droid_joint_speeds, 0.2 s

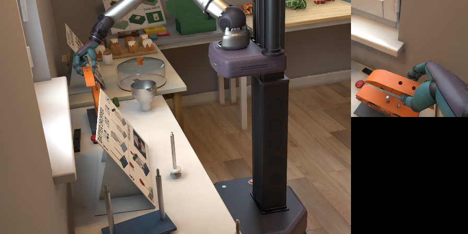R joints 45 58 36 75 16 32 -40, 672 -121 989, -3 41 -91, 100 9 1, 30, tips 15 24 124, 24 69 125, 6 69 125, -10 42 56, -22 42 51. Torso joints 754. Base. Camera 580 1911 1668, -12 -90 -42, -98 17 -8

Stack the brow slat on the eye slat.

[0.02, -0.03, 0.00, 0.08, 0.01, -0.01, 0.01, 0.84, 0.000, 0.000, 0.000, 0.000, 0.000, 0.000, 0.000, 0.000, 0.000, 0.000, 0.000, 0.000, 0.000, 0.000, 0.000, 0.000, 0.000, 0.000, 0.00]
